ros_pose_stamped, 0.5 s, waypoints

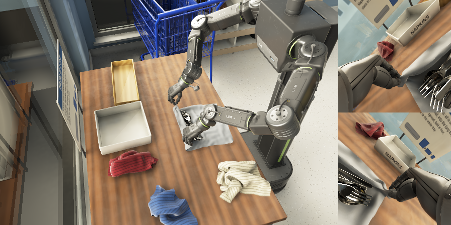R 544 -67 870, 2 1 -100, 100 5 2, 0, tips 12 31 104, 18 43 105, 3 43 105, -11 39 102, -23 40 92. L 543 188 875, 2 0 -100, -100 5 -2, 0, tips 12 -30 105, 18 -42 105, 4 -43 105, -10 -38 102, -24 -40 92. Base. Camera 789 919 1906, -14 -66 -74, -97 24 -3
right_pose: {position: {x: 0.5441, y: -0.0673, z: 0.8702}, orientation: {x: 0.688, y: 0.726, z: 0.008, w: 0.004}}
right_gripper: {position: 0.0000}
right_thumb: {thumb_x: 0.0120, thumb_y: 0.0305, thumb_z: 0.1044}
right_index: {index_x: 0.0175, index_y: 0.0428, index_z: 0.1053}
right_middle: {middle_x: 0.0032, middle_y: 0.0434, middle_z: 0.1055}
right_ring: {ring_x: -0.0107, ring_y: 0.0386, ring_z: 0.1024}
right_little: {little_x: -0.0230, little_y: 0.0401, little_z: 0.0920}
left_pose: {position: {x: 0.5435, y: 0.1876, z: 0.8749}, orientation: {x: -0.690, y: 0.724, z: -0.006, w: 0.006}}
left_gripper: {position: 0.0000}
left_thumb: {thumb_x: 0.0124, thumb_y: -0.0299, thumb_z: 0.1049}
left_index: {index_x: 0.0177, index_y: -0.0415, index_z: 0.1053}
left_middle: {middle_x: 0.0035, middle_y: -0.0434, middle_z: 0.1055}
left_ring: {ring_x: -0.0104, ring_y: -0.0382, ring_z: 0.1024}
left_little: {little_x: -0.0236, little_y: -0.0396, little_z: 0.0918}
base: {forward: 0.0000, left: 0.0000, turn_left: 0.000}

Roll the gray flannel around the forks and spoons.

right_pose: {position: {x: 0.5067, y: -0.0670, z: 0.8600}, orientation: {x: 0.682, y: 0.731, z: 0.005, w: 0.002}}
right_thumb: {thumb_x: 0.0126, thumb_y: 0.0323, thumb_z: 0.1037}
right_index: {index_x: 0.0170, index_y: 0.0420, index_z: 0.1054}
right_middle: {middle_x: 0.0030, middle_y: 0.0438, middle_z: 0.1055}
right_ring: {ring_x: -0.0107, ring_y: 0.0385, ring_z: 0.1024}
right_little: {little_x: -0.0229, little_y: 0.0401, little_z: 0.0920}
left_pose: {position: {x: 0.5062, y: 0.1883, z: 0.8625}, orientation: {x: -0.689, y: 0.725, z: -0.005, w: 0.004}}
left_thumb: {thumb_x: 0.0127, thumb_y: -0.0331, thumb_z: 0.1041}
left_index: {index_x: 0.0171, index_y: -0.0389, index_z: 0.1045}
left_middle: {middle_x: 0.0036, middle_y: -0.0424, middle_z: 0.1046}
left_ring: {ring_x: -0.0104, ring_y: -0.0381, ring_z: 0.1024}
left_little: {little_x: -0.0235, little_y: -0.0405, little_z: 0.0918}
base: {forward: 0.0000, left: -0.0001, turn_left: 0.000}
